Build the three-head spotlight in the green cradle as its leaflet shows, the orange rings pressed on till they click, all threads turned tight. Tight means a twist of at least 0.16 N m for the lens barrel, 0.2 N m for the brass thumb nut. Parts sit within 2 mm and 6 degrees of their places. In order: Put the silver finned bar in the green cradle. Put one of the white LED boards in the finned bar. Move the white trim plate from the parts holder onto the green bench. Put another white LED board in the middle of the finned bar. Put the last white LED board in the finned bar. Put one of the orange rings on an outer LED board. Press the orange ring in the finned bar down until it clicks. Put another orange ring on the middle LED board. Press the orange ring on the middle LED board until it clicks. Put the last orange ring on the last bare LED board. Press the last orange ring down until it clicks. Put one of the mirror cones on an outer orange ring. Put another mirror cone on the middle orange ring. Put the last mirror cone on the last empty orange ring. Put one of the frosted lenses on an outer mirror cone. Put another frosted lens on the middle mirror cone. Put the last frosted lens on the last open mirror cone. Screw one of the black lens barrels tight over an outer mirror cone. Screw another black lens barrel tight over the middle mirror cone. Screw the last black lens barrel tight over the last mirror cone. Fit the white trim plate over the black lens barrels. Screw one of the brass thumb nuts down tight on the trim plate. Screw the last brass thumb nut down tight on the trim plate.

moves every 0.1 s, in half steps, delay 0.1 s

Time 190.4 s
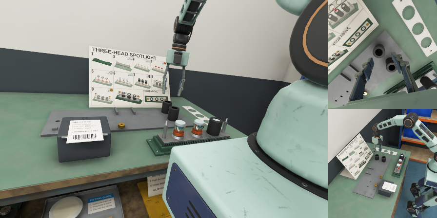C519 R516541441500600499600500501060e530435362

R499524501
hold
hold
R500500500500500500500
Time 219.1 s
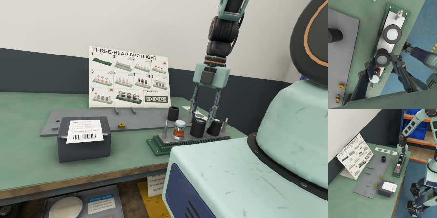C519 R540548379500600501581501441046e540406328

R503500500500590500500
R503500500500590500500
R500500500500590500500
R500500500501590499500
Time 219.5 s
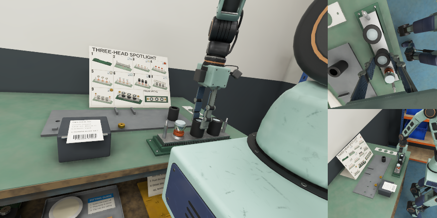C519 R540548379500600501525501403046e535407328

R500500500501590499500
R500500500500590500500
R501500499500590500500
R501500499500590500500
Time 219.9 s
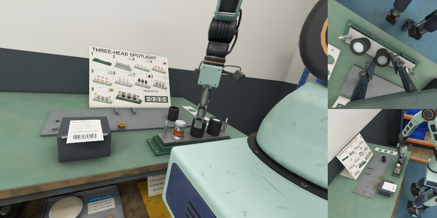C519 R540548379500600500457500410046e530408327

R501500499500590500500
R501500499500590500500
R500500500500492500500
hold
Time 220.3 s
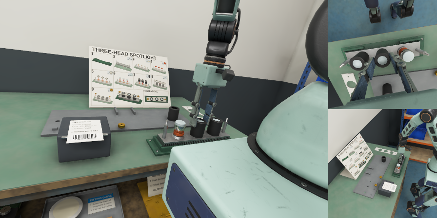C519 R540549378500600500415500448047e523410327

hold
hold
hold
R499500501500510500500
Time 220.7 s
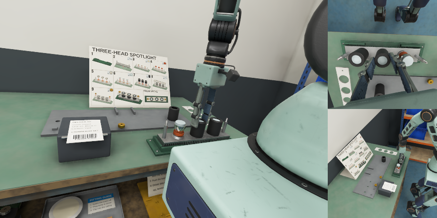C519 R540548378500600500425500433046e525409327

R499500501500522500500
R500500500500528500500
R500500500500526500500
R500500500500518500500
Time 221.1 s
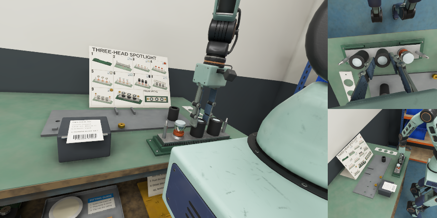C519 R540548378500600500417500444047e524409327

hold
R500500500
hold
R500500500500502500510
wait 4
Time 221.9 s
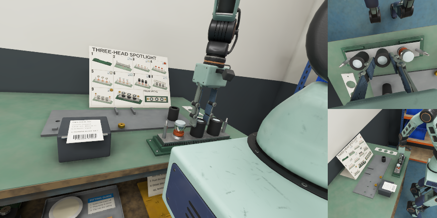C519 R540548379500600500414500448047e523410327

hold
hold
hold
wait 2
R500478500
